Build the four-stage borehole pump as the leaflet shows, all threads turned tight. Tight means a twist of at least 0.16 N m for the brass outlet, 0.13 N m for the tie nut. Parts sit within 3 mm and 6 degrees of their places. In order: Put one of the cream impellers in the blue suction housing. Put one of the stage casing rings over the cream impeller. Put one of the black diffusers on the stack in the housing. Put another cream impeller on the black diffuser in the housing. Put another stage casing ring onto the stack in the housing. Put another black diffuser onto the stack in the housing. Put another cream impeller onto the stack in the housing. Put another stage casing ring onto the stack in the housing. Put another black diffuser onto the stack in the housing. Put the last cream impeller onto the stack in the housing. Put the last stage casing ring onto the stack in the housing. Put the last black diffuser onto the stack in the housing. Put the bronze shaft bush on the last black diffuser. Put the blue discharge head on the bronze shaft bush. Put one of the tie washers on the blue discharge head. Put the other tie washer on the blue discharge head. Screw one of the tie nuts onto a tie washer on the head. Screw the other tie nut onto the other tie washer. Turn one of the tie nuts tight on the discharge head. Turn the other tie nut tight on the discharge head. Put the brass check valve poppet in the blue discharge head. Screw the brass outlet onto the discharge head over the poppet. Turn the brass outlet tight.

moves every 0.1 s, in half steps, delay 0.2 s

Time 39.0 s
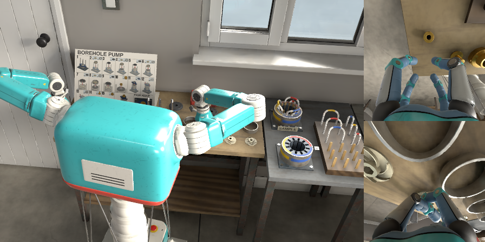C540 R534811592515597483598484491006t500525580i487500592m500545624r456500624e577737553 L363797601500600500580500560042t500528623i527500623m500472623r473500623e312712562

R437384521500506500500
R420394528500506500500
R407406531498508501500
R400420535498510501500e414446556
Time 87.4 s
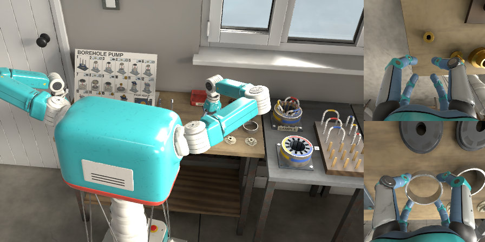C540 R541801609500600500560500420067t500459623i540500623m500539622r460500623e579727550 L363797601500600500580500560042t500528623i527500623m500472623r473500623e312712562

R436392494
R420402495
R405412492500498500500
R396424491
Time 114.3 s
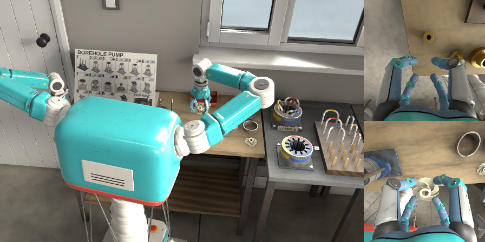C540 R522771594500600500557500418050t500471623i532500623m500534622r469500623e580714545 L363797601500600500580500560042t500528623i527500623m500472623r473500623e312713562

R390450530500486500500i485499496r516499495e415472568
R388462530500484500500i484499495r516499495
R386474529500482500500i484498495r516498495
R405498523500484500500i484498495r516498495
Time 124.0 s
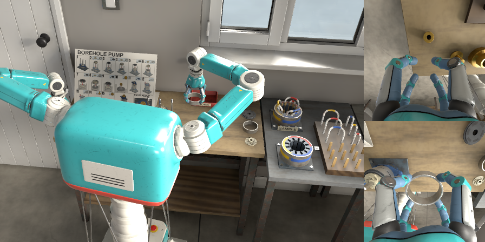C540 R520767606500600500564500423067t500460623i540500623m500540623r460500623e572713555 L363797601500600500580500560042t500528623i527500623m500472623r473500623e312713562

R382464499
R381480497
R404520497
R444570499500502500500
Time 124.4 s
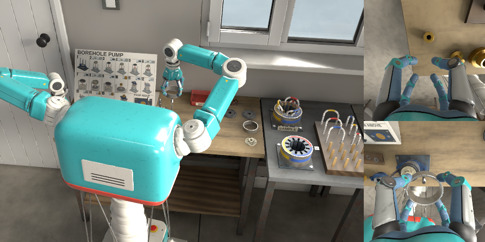C540 R491756605500600500564500423067t500460623i540500623m500540623r460500623e555706566 L363797601500600500580500560042t500528623i527500623m500472623r473500623e312712562

R477592500
R494582500501500502500
R498554499
R499522498
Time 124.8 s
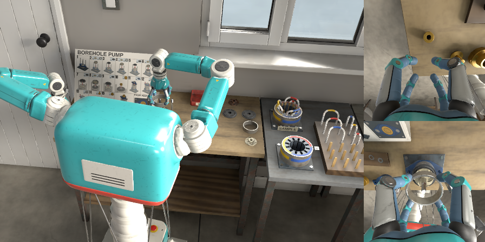C540 R480771605500600500563499422067t500460623i540500623m500540623r460500623e544712573 L363797601500600500580500560042t500528623i527500623m500472623r473500623e312712562

hold
hold
hold
hold
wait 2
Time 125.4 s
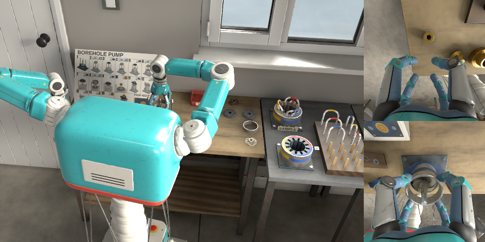C540 R480777605500600500563500422067t500460623i540500623m500540623r460500623e545716574 L363797601500600500580500560042t500528623i527500623m500472623r473500623e312712562

R499504498
R499510498
R499514498
R500514500
R500512500
R499508498
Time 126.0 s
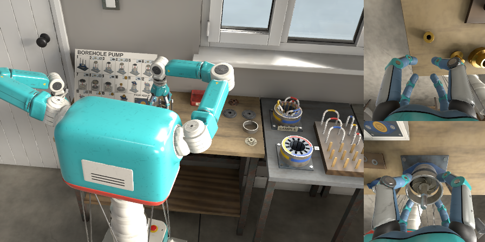C540 R480778605500600500563500422067t500460623i540500623m500540623r460500623e545717574 L363797601500600500580500560042t500528623i527500623m500472623r473500623e312712562

R499504498
hold
hold
hold
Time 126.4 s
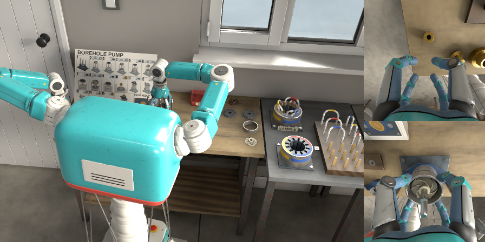C540 R480781605500600500563500423067t500460623i540500623m500540623r460500623e545718574 L363797601500600500580500560042t500528623i527500623m500472623r473500623e312712562

hold
Rt500514497i479500495m500479495r521500495
R499498498500498500500t500501500i499500500m500499500r501500500
Rt500499500i501500500m500501500r499500500
R500492500500502500500t500497500i502500500m500502500r498500500
R499462498t500497500i503500500m500503500r497500500
R502426499500498500500t500492500i508500500m500507500r493500500
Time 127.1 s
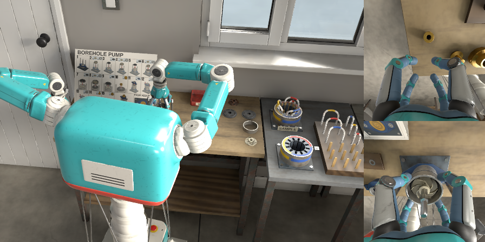C540 R480781605500600500564500423071t500458623i542500623m500542623r458500623e545718574 L363797601500600500580500560042t500528623i527500623m500472623r473500623e312712562

R511400501500484500500t500485500i516500500m500515500r484500500
R526396505500466500500t500478500i522500500m500522500r478500500
R565434518500444500500t500482501i520500500m500521500r480500500
R599482529500428500500t500490501i513500500
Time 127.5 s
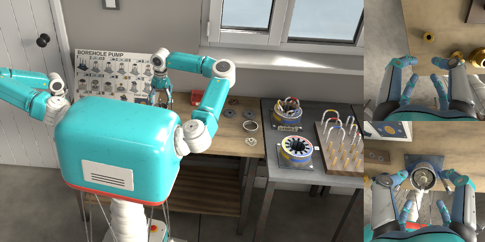C540 R481768606500600500567500426085t500450623i549500623m500549623r451500623e545712572 L363797601500600500580500560042t500528623i527500623m500472623r473500623e312712562

R615518535500426500500t500495500
R615536535502428499500e561532471
R611546534501432498500e552530471
R608552533501436498500
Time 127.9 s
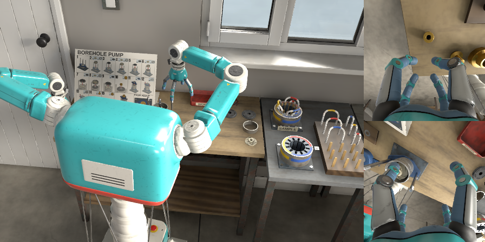C540 R503763613499600499596500471124t500432624i569500623m500570623r431500623e557713567 L363797601500600500580500560042t500528623i527500623m500472623r473500623e312712562

R606556532502438499500
R606558532502438499500
R604560532502438499500
R602564533502436499500
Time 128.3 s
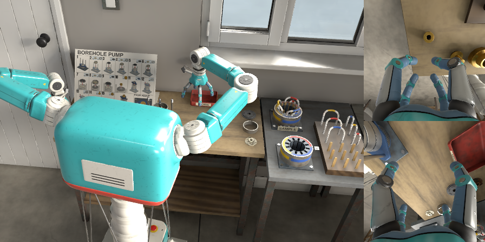C540 R527775620500600500598500519126t500431623i569500623m500570623r431500623e567720561 L363797601500600500580500560042t500528623i527500623m500472623r473500623e312712562

R600568531501434498500
R593566529501434498500
R570556521502440499500
R545542513502450499500
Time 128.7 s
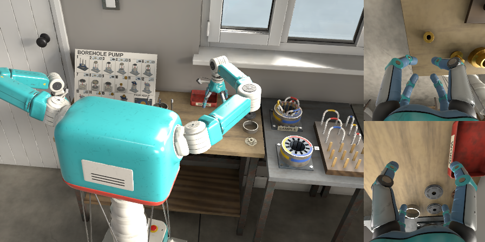C540 R549790627500600499578500562126t500431623i569500623m500570623r431500623e571729559 L363797601500600500580500560042t500528623i527500623m500472623r473500623e312712562

R522522504501470498500
hold
hold
hold
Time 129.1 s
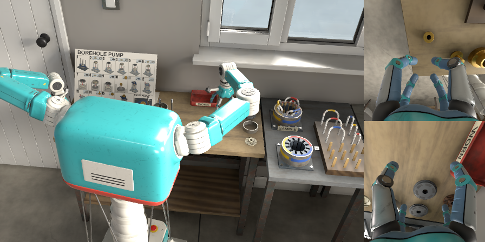C540 R558798630500600500556500583126t500431623i569500623m500570623r431500623e571735559 L363797601500600500580500560042t500528623i527500623m500472623r473500623e312712562

R500496500
hold
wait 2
R498518501501500502500
R499538502
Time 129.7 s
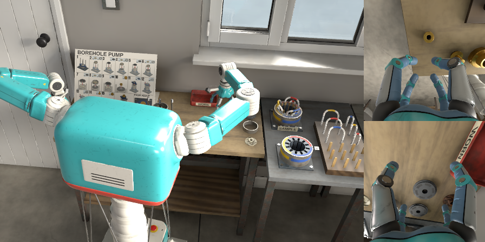C540 R558798630501600500556500583126t500431623i569500623m500570623r431500623e571735559 L363797601500600500580500560042t500528623i527500623m500472623r473500623e312712562

R499546502
R500542500
R499532498
R500520500
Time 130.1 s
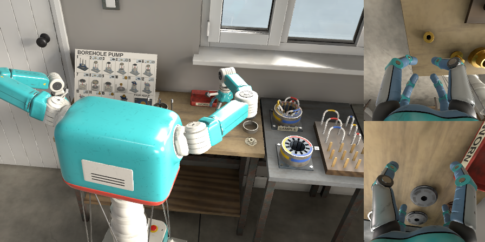C540 R557806631500600500556500583126t500431623i569500623m500570623r431500623e570739560 L363797601500600500580500560042t500528623i527500623m500472623r473500623e312712562

R500510500
hold
hold
Rm500496500
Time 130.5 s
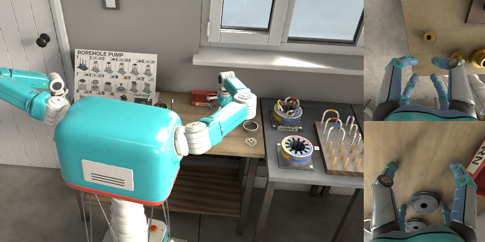C540 R557811631500600500556500583126t500431623i569500623m500570623r431500623e569742561 L363797601500600500580500560042t500528623i527500623m500472623r473500623e312712562

Rm500485504
Rm500485503r508500501
Rm500486502r509500502
Rm500485502
Rm500483501
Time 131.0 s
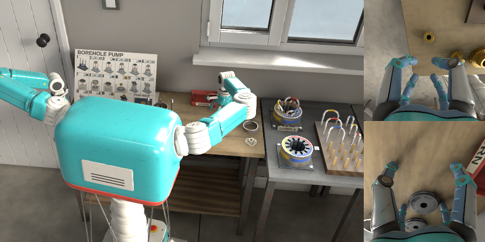C540 R557811631500600500556500583116t500430623i569500623m500560625r434500624e569742561 L363797601500600500580500560042t500528623i527500623m500472623r473500623e312712562

Rm500483501
Rm500483500
Rm500484500
hold
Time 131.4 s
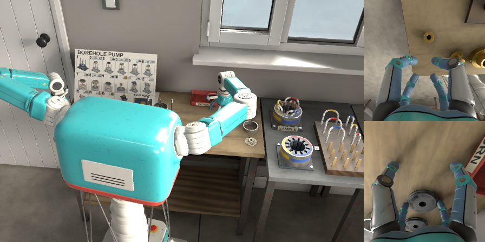C540 R558810631500600501556499583107t500431623i569500623m500551626r437500625e569742560 L363797601500600500580500560042t500528623i527500623m500472623r473500623e312712562

Rm500489500r506500501
Rm500491500
R499496496498502501500m499491500r508499502
R495464495498506501500m499492500r508499502
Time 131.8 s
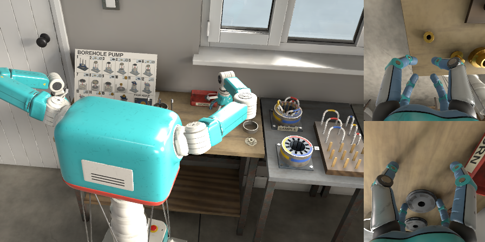C540 R558810631500600501556499583104t500431623i569500623m500548626r435500624e569742560 L363797601500600500580500560042t500528623i527500623m500472623r473500623e312712562

R486424495499514502500m499493500r508499502
R460398490499528502500m498494500r509498502
R431394483498540501500m498494500r510498502
R412402480498544501500m498494500r510497502
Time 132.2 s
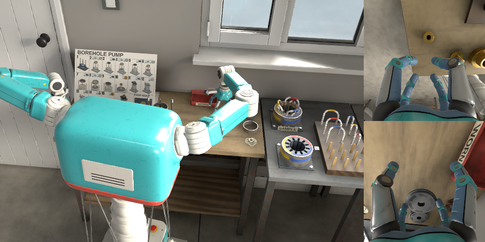C540 R555800630499600500563500578103t500431623i569500623m500547626r434500624e570738560 L363797601500600500580500560042t500528623i527500623m500472623r473500623e312712562

R399412478498546501500m497494500r511497502
R390422478500546500500m497495500r511496502
R386430477500548500500e469458523
R383436473499548502500e459460525
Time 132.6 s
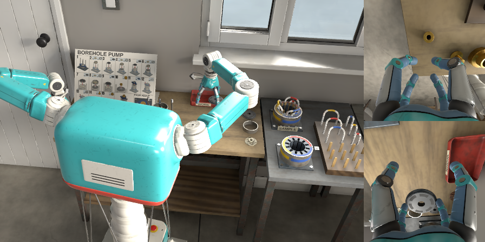C540 R538782627500600500583500556103t500431623i569500623m500547626r435500624e569727561 L363797601500600500580500560042t500528623i527500623m500472623r473500623e312712562

R381442474499548502500e450464530
R379448474498550501500e440466533
R377452475498552501500e432466533
R373460474499554502500
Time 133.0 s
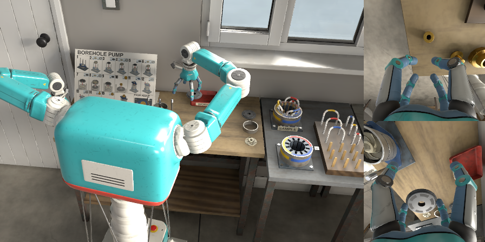C540 R509767621500600500598500519104t500431623i569500623m500548626r435500624e560718566 L363797601500600500580500560042t500528623i527500623m500472623r473500623e312713562

R377472475498556501500
R402494481500554500500
R434516485500546500500
R469516492501526502500
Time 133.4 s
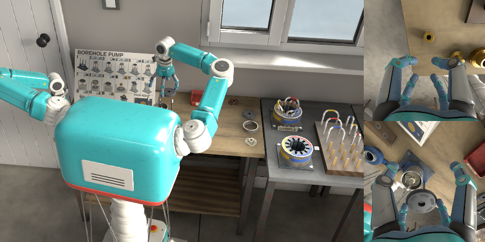C540 R483760616500600500598500479104t500431623i569500623m500548626r435500624e544711573 L363797601500600500580500560042t500528623i527500623m500472623r473500623e312712562

R491504496501508502500
hold
hold
R500496500500500500500
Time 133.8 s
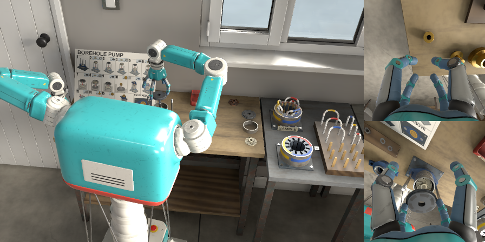C540 R477763614500600500593501463104t500431623i569500623m500548626r435500624e538712575 L363797601500600500580500560042t500528623i527500623m500472623r473500623e312712562

hold
hold
R503500497506500498500
R508504498510500497500
R506506498
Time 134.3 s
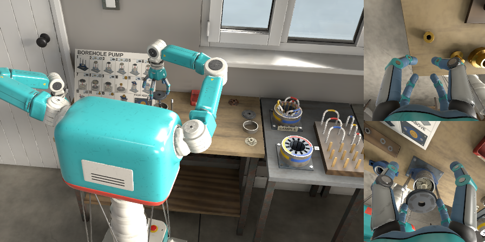C540 R477763614499600500593501463104t500431623i569500623m500548626r435500624e538712575 L363797601500600500580500560042t500528623i527500623m500472623r473500623e312712562

R501508498502500499500
R499516498
R500528500
R500548500
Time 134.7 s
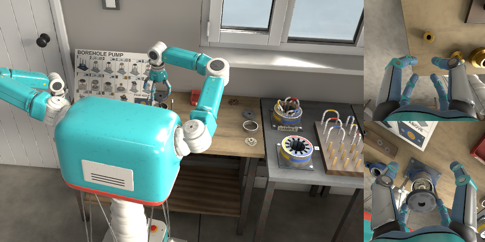C540 R478764614501600505593501463104t500431623i569500623m500548626r435500624e539712575 L363797601500600500580500560042t500528623i527500623m500472623r473500623e312712562

R499558498
R499544498
R499522498
R499510498
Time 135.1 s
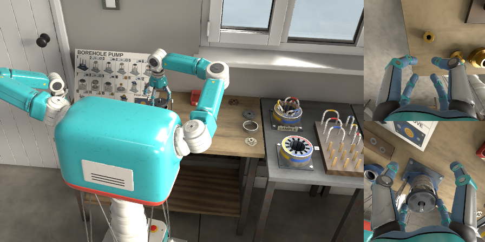C540 R478774614501600505593501463104t500431623i569500623m500548626r435500624e540717576 L363797601500600500580500560042t500528623i527500623m500472623r473500623e312712562

R499506498
hold
hold
hold
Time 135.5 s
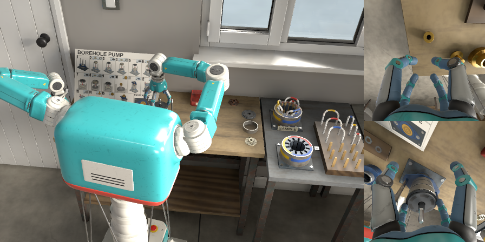C540 R478778614501600505593501463104t500431623i569500623m500548626r436500624e540719576 L363797601500600500580500560042t500528623i527500623m500472623r473500623e312712562

hold
hold
Rm500509500r497500500
Rm500513499r496500500
Rm500516497
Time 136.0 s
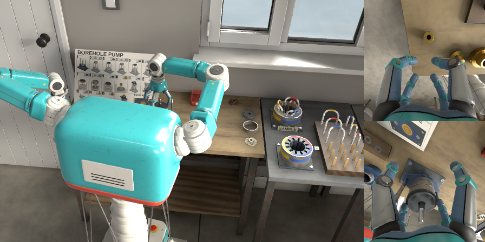C540 R478778614501600505593501463105t500431623i569500623m500549626r436500624e540719576 L363797601500600500580500560042t500528623i527500623m500472623r473500623e312712562

Rm500511498
Rm500509498
Rr501500499
hold
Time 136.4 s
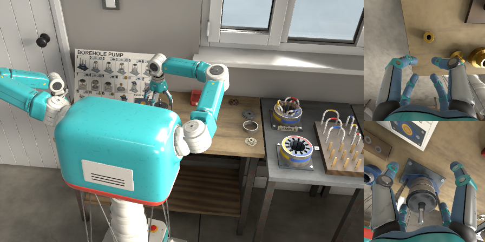C540 R478779614501600505593501463120t500431623i569500623m500564625r432500624e540719576 L363797601500600500580500560042t500528623i527500623m500472623r473500623e312712562

Rm500501499
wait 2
R502458499t500509500i492500500m500494500r508500500
R507422496500502500500t500512500i488500500m500489500r512500500
R536418486500510500500t500511500m500489500r512500500
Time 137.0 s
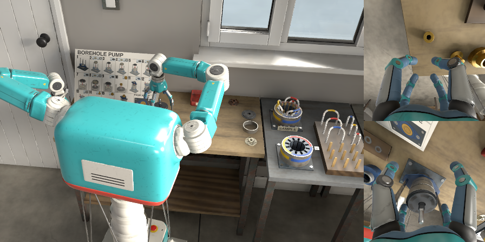C540 R478779614501600505593501463124t500430623i569500623m500567623r433500623e540719576 L363797601500600500580500560042t500528623i527500623m500472623r473500623e312712562

R572440474500520500500t500507500i490500500m500489500r511500500
R605476466498522501500t500505500i489500500m500489500r512500500
R620508462498522501500t500505500i489500500m500489500r512500500
R624524460498520501500t500506500i489500500m500489500r510500500e598508434
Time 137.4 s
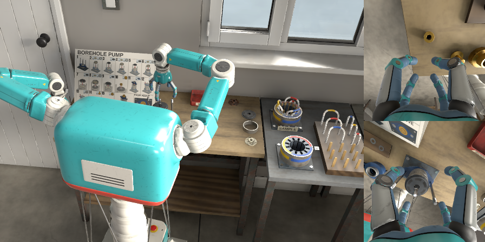C540 R486764612501600505590501456099t500443624i557500623m500556623r446500623e547711571 L363797601500600500580500560042t500528623i527500623m500472623r473500623e312712562

R624530460498520501500t500507500i491500500m500496500r505500500e594510425
R622534459498518499500t500508500i495500500m500495500r504500500e584514421
R622536461498518499500t500509500i496500500r502500500
R622538461498518501500t500500499i495500499m500494499r506500499
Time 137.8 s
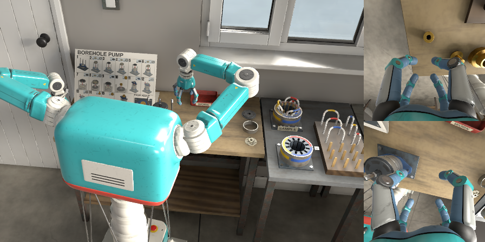C540 R509767605501600504583502444083t500449624i546500624m500545624r457500623e569713557 L363797601500600500580500560042t500528623i527500623m500472623r473500623e312712562

R620540461498518501500t500510498i480500495m500479495r519500495
R620542462498518501500t500503499i495500499m500495499r504500499
R621544463500518500500t500503500i504500501m500504501r495500501
R620544461500518500500e529508422
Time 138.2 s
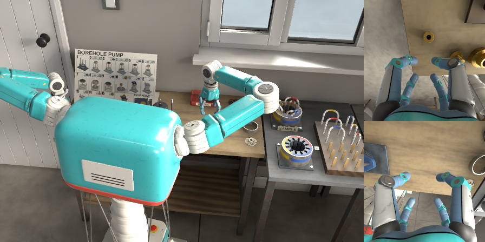C540 R540777595501600502573501431067t500457623i536500622m500537622r464500622e585717538 L363797601500600500580500560042t500528623i527500623m500472623r473500623e312712562

R618546462498518501500m500507501e521502430
R617548464498520501500
R613548466500520500500
R594544471500520500500
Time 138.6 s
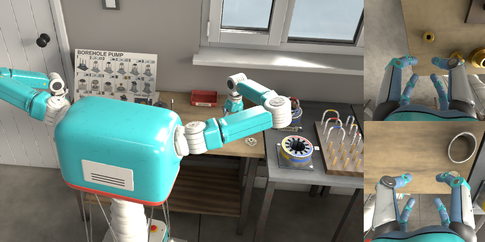C540 R563786588500600501564501423066t500460623i539500623m500539623r461500623e592719520 L363797601500600500580500560042t500528623i527500623m500472623r473500623e312712562

R567538478500518500500
R534522489
R511506495
hold
